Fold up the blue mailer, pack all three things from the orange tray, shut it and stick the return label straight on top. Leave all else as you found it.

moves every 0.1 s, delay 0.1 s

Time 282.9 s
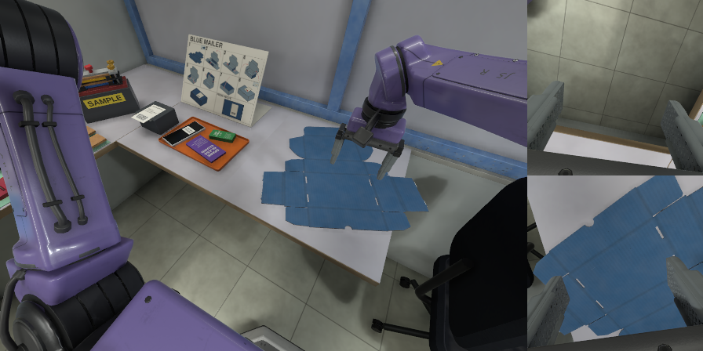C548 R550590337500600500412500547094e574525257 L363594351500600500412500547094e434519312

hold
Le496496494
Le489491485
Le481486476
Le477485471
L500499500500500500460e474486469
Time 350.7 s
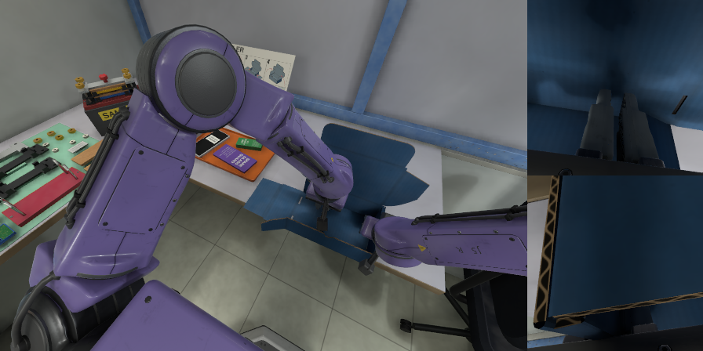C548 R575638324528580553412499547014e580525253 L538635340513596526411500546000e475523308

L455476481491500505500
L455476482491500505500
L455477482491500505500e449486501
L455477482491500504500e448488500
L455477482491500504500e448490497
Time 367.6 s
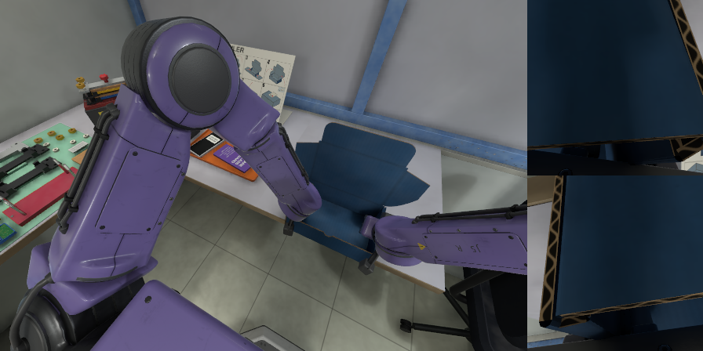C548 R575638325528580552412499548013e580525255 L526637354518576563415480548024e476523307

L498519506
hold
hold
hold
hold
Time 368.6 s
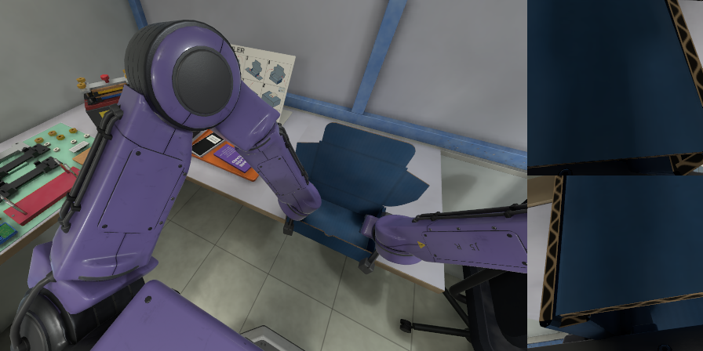C548 R576638325528581552412499548014e580525255 L527638355519576562415480549039e477524308

hold
hold
hold
L495512506503496501500
L493504505501495503481
L493503505501495503500
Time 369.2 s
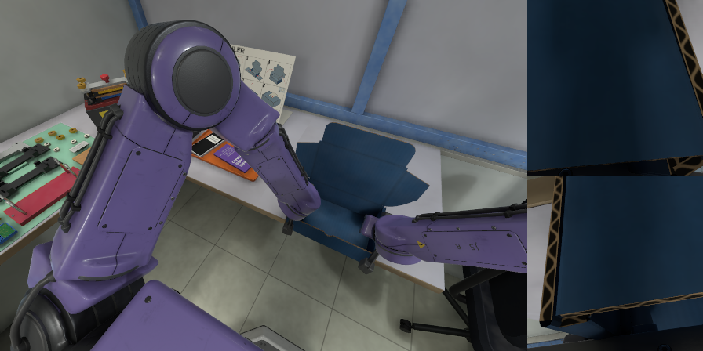C548 R575638325528581552412499548014e580525254 L526637354517578561415480549024e477523307

L494502505
hold
L496502505
hold
hold
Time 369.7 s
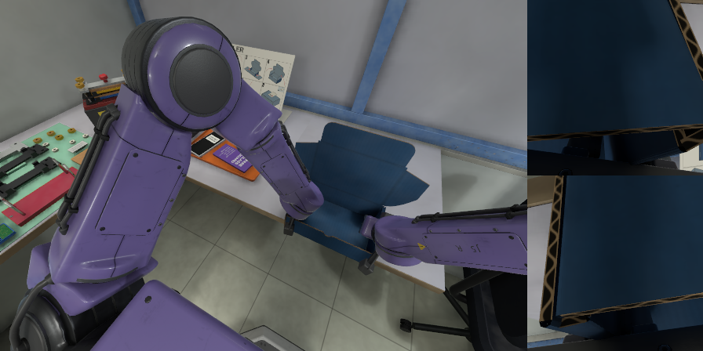C548 R575638324528580553412499548013e579524254 L525637354514578561414479547024e477523306

L497506507504500500500
L497509508505501499500
L497512509506501499500
L496515510
L496517510507501498500
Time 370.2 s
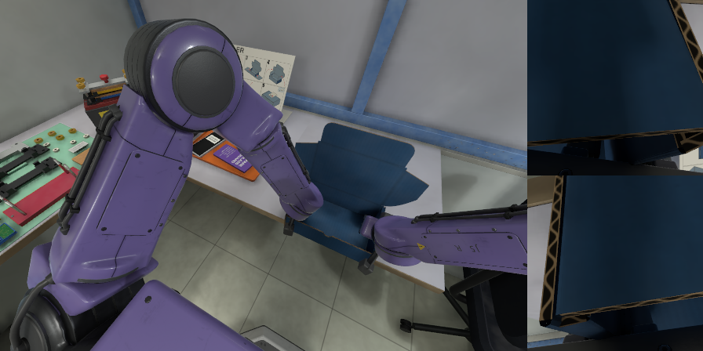C548 R575638325528580553412499548013e579525255 L525638354515577562415478547025e478523307

L495518510
L495519510
hold
hold
hold
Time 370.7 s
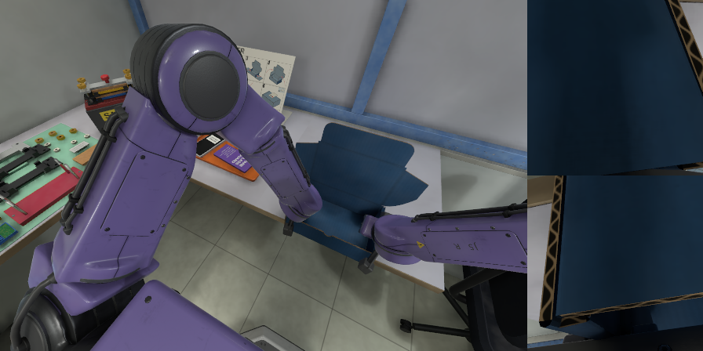C548 R575639325528580552412499548014e580525256 L526638355516575564415477548025e479524307

hold
hold
R501503504 L497513506500499493500
R502501504504500498500 L500508503496499487490
R502498505505500497500 L503502501493499483500
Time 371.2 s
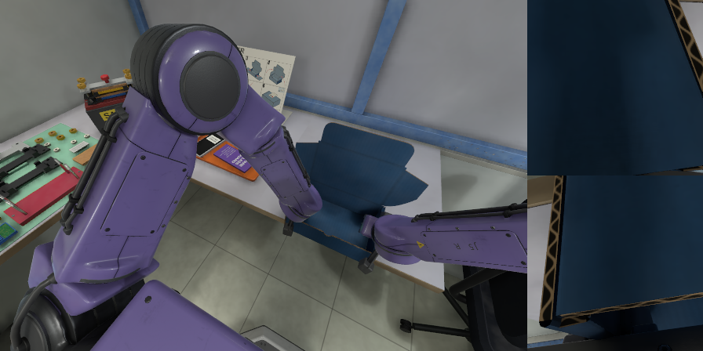C548 R575638325528581552412499548013e579525255 L525637354518576562413482547022e476523308

R503496507506500497500 L506497500493500482490
R507495515 L510496508496501487490
R511496523 L514497518
R514498527 L515498523
R513499525 L514499522500501499500
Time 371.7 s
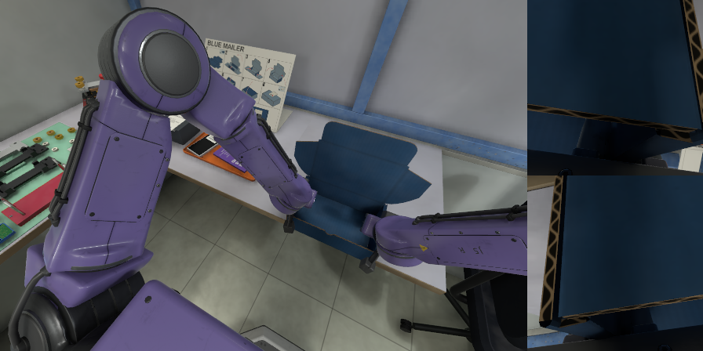C548 R577637328529577556412500547013e580525254 L528636356530577557412500547014e468524312

R510500518 L510500516
R505500511501501499518 L506501509500501499518
hold
hold
R501501501501500500500
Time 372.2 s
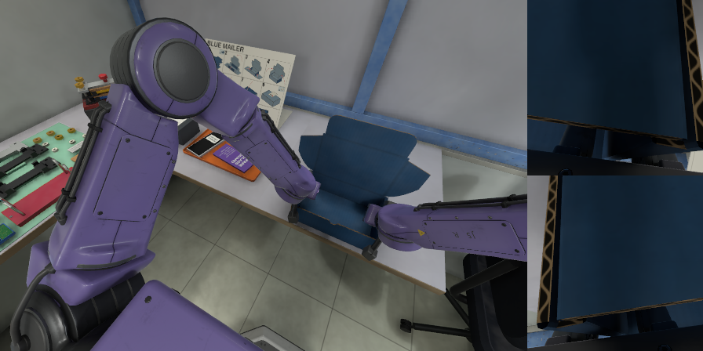C548 R580637333530577556412500547031e579526255 L531636360530577556412500547032e469525313

R500498500e505500498 L500497500
R498479496e500486486 L498479496
R496457491e495471471 L495458492
R496440485501499502500 L491442488499500499500
R499437480502498504500 L486440486498500497500
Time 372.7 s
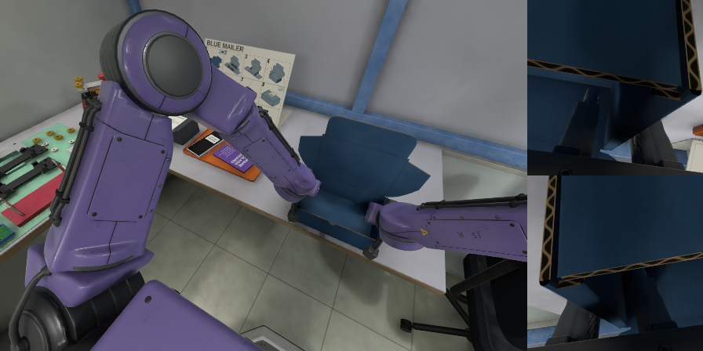C548 R579627331530577557412499547031e578520248 L530627358531577556412500548032e465518307

R508450477504496510500 L480455491495500492500
R519467475507494515500 L475475497491500486500
R527481475508492519500 L470491502488500482500
R526488475508490520500 L469499504487500481500
R518490481504488514500 L471501504488500484500
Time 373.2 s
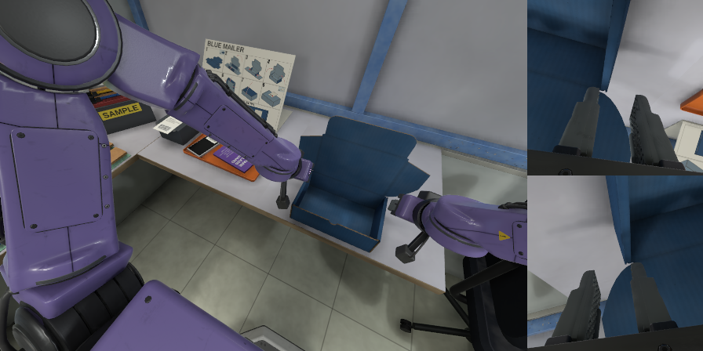C548 R584613323514576564410482541031e592515224 L522615357542576549413518547032e442514306

R511489488500486507500e455474499 L473502504489501488500
R506487497497485500500e420466524 L476504505489502492500
R505485502495484496500 L477506508488503498500
R503486502493483495500 L478505513488504503500
R503486501492481494500 L479502516487505508500
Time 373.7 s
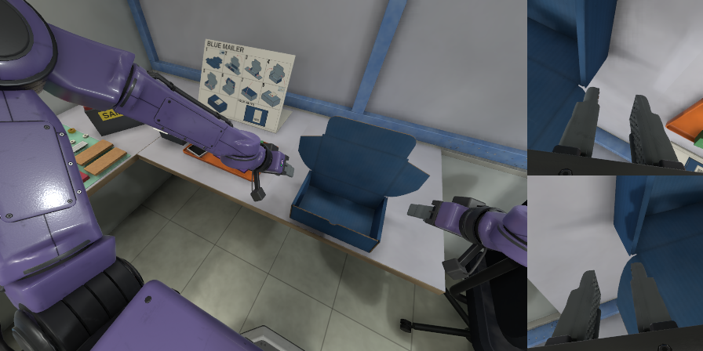C548 R589608319496577564406476523031e572506228 L512617359553577535418536544032e439512304

R505485499491479494500 L479500517486506511500
R504484500491477494500 L476503517484507513500
R502483502491476494500 L472506518483508513500
R500483503491476493500 L468508522485507513505
R502483503491476493500e493504513 L465509526489507512500e518519523
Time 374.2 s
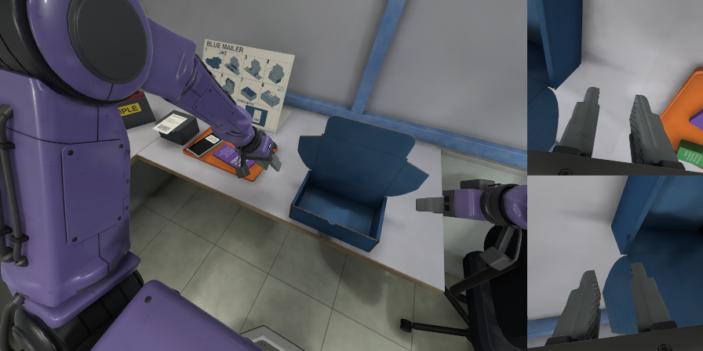C548 R590602320485584552401485496031e562506234 L502618366543589515417533544032e464513299

R503483502492476493500 L462510531494506511511e509520526
R502484504493476494500 L459511535498506509500e502520528
R500486506494476494500 L457512538501505508506
R499487508496475494500 L456513540502505507500
R499489508497475494500 L457513539503504507506
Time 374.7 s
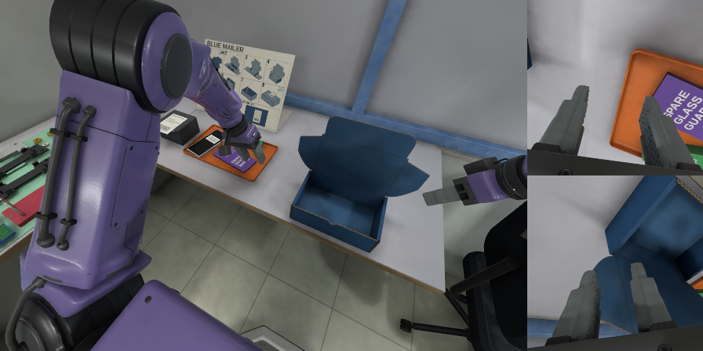C548 R590596321478590537406492466031e562508238 L487622379531595506417525549050e465520310

R500489508497475494500 L458512538503504507500
R500489508497475494500 L459512538503504507506
R500488509497475494500 L459512538502504507500
R499488509498474494500 L459512537502504507506
R499489510498474494500 L460512537502504507500e490529524
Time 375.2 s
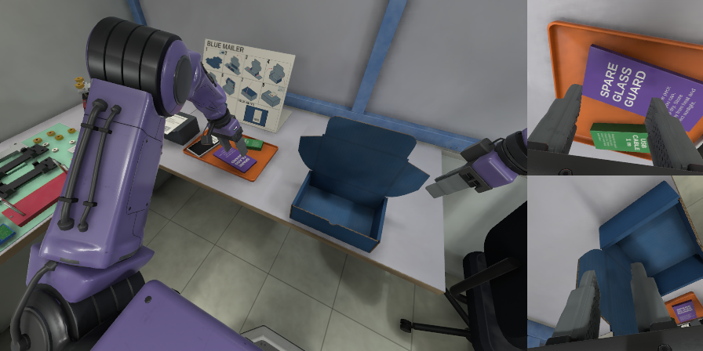C548 R590591325475594524425497434031e566511242 L469627396522597507418515555068e460530321

R500489509498475494503 L461511536503504506506e489529522
R500489510497475494500 L462511535503504506500
R502493520497479495500 L462511535503504506506
R504499537495484498500 L462511534502504506500
R506504543 L462511535502504506505
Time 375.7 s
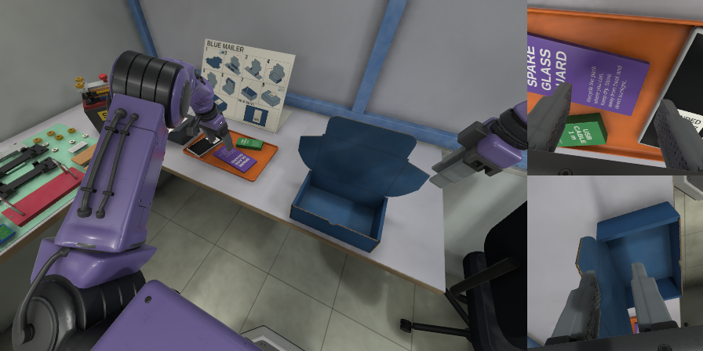C548 R591587329476596513448499415034e570517249 L456631409515598509420507560080e455542330

R505505533 L464511535502504506500
R503504517 L470509529502504505500
R500500504500500500500 L480505517
hold
L497499502501500501500
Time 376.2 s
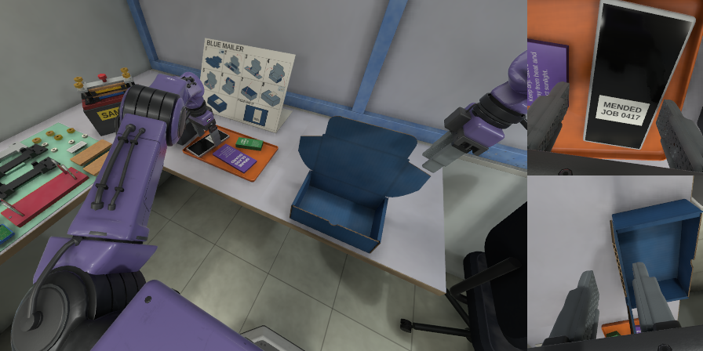C548 R592588339476597508453496412034e574526257 L444635420510599510423501564085e448555335

R501501500
L501500501
hold
hold
R499499499
